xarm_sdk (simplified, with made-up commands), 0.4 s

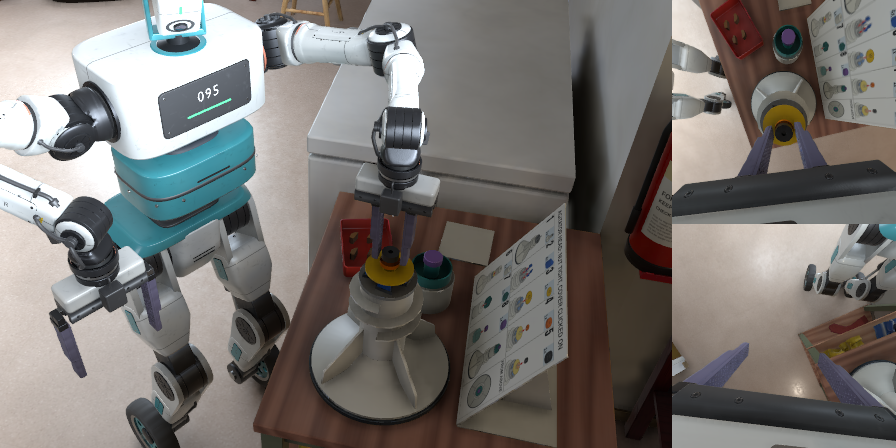R 357 -362 978, 0 0 -100, 0 100 0, 128. L 558 68 1042, 0 0 -100, 90 44 0, 39. Base. Camera 1111 -635 1881, -53 54 -66, 70 71 2
right.set_servo_cartesian([357.1, -362.4, 978.3, -180.0, 0.1, 179.9])
right.set_gripper_position(850)
left.set_servo_cartesian([557.7, 68.2, 1042.0, 179.8, 0.0, 116.1])
left.set_gripper_position(261)
base.move(0.0, 0.0, 0.0)

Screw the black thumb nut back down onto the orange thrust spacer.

left.set_servo_cartesian([557.6, 68.2, 1042.0, 179.8, 0.0, 115.8])
left.set_gripper_position(23)
